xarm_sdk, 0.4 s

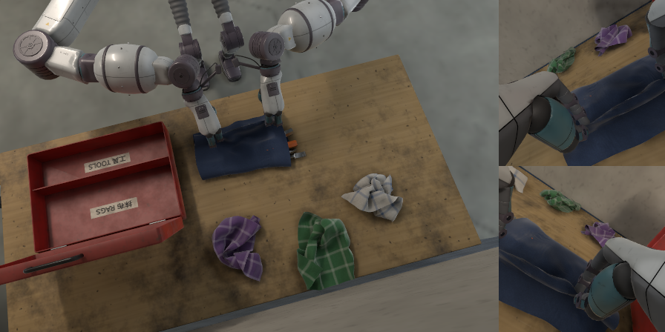R 779 -110 855, 10 4 -99, 100 0 10, 0, tips 22 51 151, 29 69 154, 6 64 151. L 776 80 856, 10 -6 -99, -100 1 -10, 0, tips 22 -54 150, 30 -71 154, 5 -64 152. Base. Camera 1272 -104 2020, -29 6 -96, 30 95 -4
right.set_servo_cartesian([778.7, -110.4, 855.0, 174.4, -2.3, 90.2])
right.set_gripper_position(0)
right.move_thumb(21.9, 50.5, 151.1)
right.move_index(28.5, 69.4, 153.9)
right.move_middle(5.6, 64.0, 151.2)
left.set_servo_cartesian([775.8, 79.5, 856.2, -174.3, -3.3, -90.9])
left.set_gripper_position(0)
left.move_thumb(21.9, -54.1, 150.3)
left.move_index(30.0, -70.6, 154.4)
left.move_middle(5.3, -64.4, 152.1)
base.move(0.0, 0.0, 0.0)

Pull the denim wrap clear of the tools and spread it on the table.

right.set_servo_cartesian([795.6, -111.3, 886.5, 175.1, -2.6, 90.1])
right.move_thumb(24.6, 75.5, 140.2)
right.move_index(29.0, 50.2, 145.6)
right.move_middle(6.6, 59.0, 149.3)
left.set_servo_cartesian([795.7, 79.5, 887.4, -175.1, -3.1, -90.9])
left.move_thumb(25.2, -76.0, 140.3)
left.move_index(29.5, -51.1, 146.1)
left.move_middle(6.0, -59.2, 149.5)
